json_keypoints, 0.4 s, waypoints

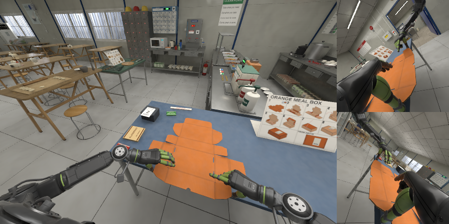R 363 -143 60, 18 48 -86, 30 81 51, 75, tips 13 -15 122, 15 105 124, 6 43 75, -10 40 66, -21 39 59. L 363 132 61, 17 -49 -85, -27 81 -52, 96, tips 13 18 121, 21 -106 124, 4 -106 125, -13 -107 122, -28 -104 102. Base. Camera 103 25 625, 76 23 -61, 29 -96 0
{"right": {"points": [341.2, -200.1, 163.4, 349.1, -181.0, 36.1, 377.5, -104.8, 84.5], "thumb": [13.2, -15.2, 121.6], "index": [14.8, 105.4, 123.6], "middle": [6.4, 43.3, 74.6], "ring": [-10.1, 39.6, 66.3], "little": [-21.3, 38.7, 59.5]}, "left": {"points": [342.7, 190.9, 163.3, 347.2, 178.5, 30.6, 378.6, 84.7, 91.2], "thumb": [13.5, 17.6, 120.9], "index": [21.1, -105.7, 124.2], "middle": [4.0, -106.2, 125.3], "ring": [-12.5, -106.9, 121.6], "little": [-28.1, -104.4, 102.2]}, "base": [0.0, 0.0, 0.000]}

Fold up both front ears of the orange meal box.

{"right": {"points": [349.9, -161.7, 191.8, 354.4, -148.6, 65.4, 386.0, -79.8, 101.6], "thumb": [18.6, -4.2, 125.7], "index": [15.3, 105.7, 124.2], "ring": [-9.9, 39.9, 66.9], "little": [-20.7, 38.8, 59.5]}, "left": {"points": [350.4, 151.9, 192.0, 350.1, 150.3, 59.1, 389.5, 55.4, 109.4], "thumb": [17.5, 3.6, 125.9], "index": [21.1, -105.6, 124.2], "ring": [-12.6, -106.9, 121.5]}, "base": [-0.2, 0.1, 0.000]}
